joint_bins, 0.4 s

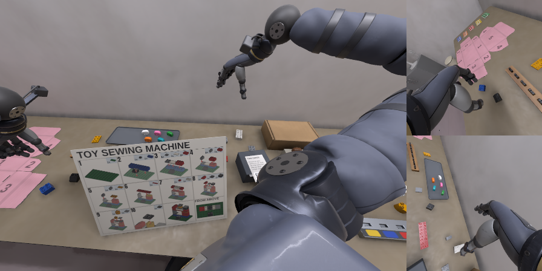R joints 39 121 -25 119 110 -57 15, 392 -447 305, 0 0 -100, 100 0 0, 96, tips 15 -12 123, 21 106 124, 4 106 125, -13 107 122, -28 104 102. L joints 106 21 -108 72 71 -88 98, 677 170 194, 0 0 -100, -68 -73 0, 47, tips 15 -16 124, 23 -78 125, 6 -78 125, -10 -40 66, -21 -39 60. Torso joints 576. Base. Head -42 46. Camera 110 -54 549, 52 -47 -72, -67 -74 0

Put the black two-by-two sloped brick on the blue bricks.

128 128 128 128 128 128 128 255 128 128 128 128 128 128 128 128 128 128 128 128 128 128 128 110 127 125 128 115 140 138 124 128 128 128 128 128 128 128 128 128 128 128 128 128 128 128 128 128 128 128 128 128
